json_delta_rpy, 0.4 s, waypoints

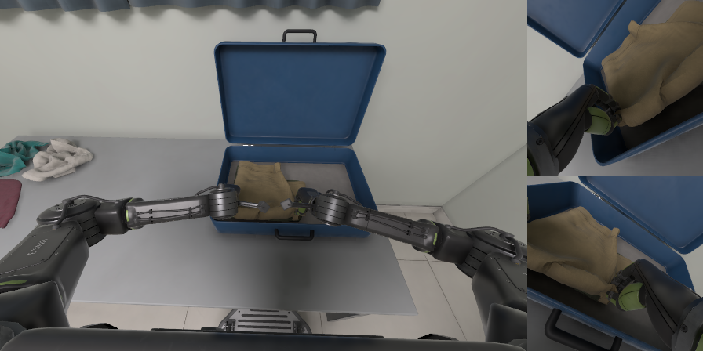R 437 -109 835, 0 14 -99, 100 0 0, 2, tips 20 41 123, 22 61 127, 4 56 125, -13 51 122, -27 52 109. L 443 121 835, -1 16 -99, -100 0 1, 0, tips 17 -46 122, 23 -59 126, 4 -57 125, -13 -51 122, -28 -53 109. Base. Head 1 50. Camera 100 2 1422, 64 2 -77, 3 -100 0

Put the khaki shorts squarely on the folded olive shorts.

{"right": {"position": {"x": -4.8, "y": 0.6, "z": -8.6}, "grip": 0.00, "thumb": {"thumb_x": -1.6, "thumb_y": 22.1, "thumb_z": -10.1}, "index": {"index_x": -1.5, "index_y": -18.7, "index_z": -7.0}, "middle": {"middle_x": 0.2, "middle_y": -6.1, "middle_z": -3.2}, "ring": {"ring_x": 0.0, "ring_y": 0.8, "ring_z": 0.0}, "little": {"little_x": 0.2, "little_y": 0.9, "little_z": 0.0}}, "left": {"position": {"x": -4.8, "y": -0.3, "z": -8.4}, "rotation": {"roll": -0.4, "pitch": 0.0, "yaw": 0.0}, "thumb": {"thumb_x": 4.3, "thumb_y": -35.1, "thumb_z": -23.0}, "index": {"index_x": -3.5, "index_y": 26.2, "index_z": -13.0}, "middle": {"middle_x": 0.3, "middle_y": 10.7, "middle_z": -5.9}, "ring": {"ring_x": -0.5, "ring_y": -0.5, "ring_z": 0.0}, "little": {"little_x": 0.1, "little_y": 0.0, "little_z": 0.0}}, "base": {"forward": 0.0, "left": -0.3, "turn_left": 0.0}}
